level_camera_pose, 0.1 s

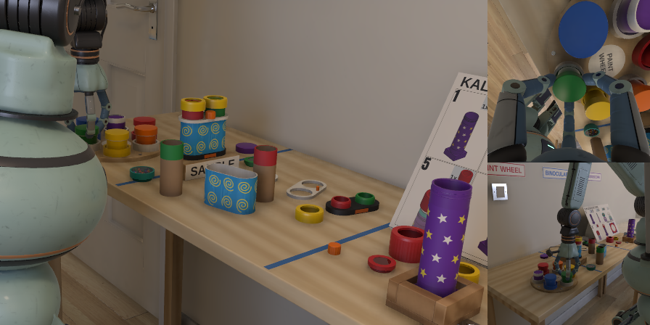R -325 397 1432, 0 100 2, 99 0 -13, 44, tips 0 -30 145, 27 16 145, -24 15 144. Base. Camera 451, 2 30 95, 100 -6 0
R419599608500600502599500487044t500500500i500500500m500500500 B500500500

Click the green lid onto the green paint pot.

R419599608500600501599500487029t500530485i462477475m537478476
